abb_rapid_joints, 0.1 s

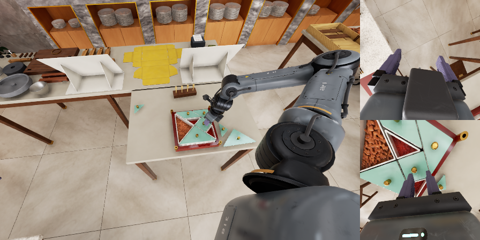R joints 79 109 -107 128 -57 -19 -60, 245 -496 100, 16 -5 -99, -28 -96 0, 32. L joints 55 -1 -2 63 2 -87 0, 774 227 284, 50 0 -87, 0 -100 0, 94. Torso joints 454. Base. Head -61 58. Camera 193 -60 773, 25 -46 -85, -88 -48 0
T_ROB_R: MoveAbsJ [78.7,108.6,-107.5,128.4,-56.9,-19.1,-60.2], vmax, fine, tool0;
T_ROB_R: g_MoveTo 31.6;
T_ROB_L: MoveAbsJ [54.8,-1.1,-1.8,62.5,2.0,-87.3,0.2], vmax, fine, tool0;
T_ROB_L: g_MoveTo 94.0;
Set_torso [454.5];
Set_base [0.0,0.0,0.0];
Set_head [-61.2,58.4];

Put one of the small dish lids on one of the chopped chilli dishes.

T_ROB_R: MoveAbsJ [76.9,115.3,-107.0,126.9,-58.5,-13.0,-83.9], vmax, fine, tool0;
T_ROB_L: MoveAbsJ [54.8,-1.1,-1.8,62.4,2.0,-87.2,0.2], vmax, fine, tool0;
Set_base [0.0,-0.1,0.0];
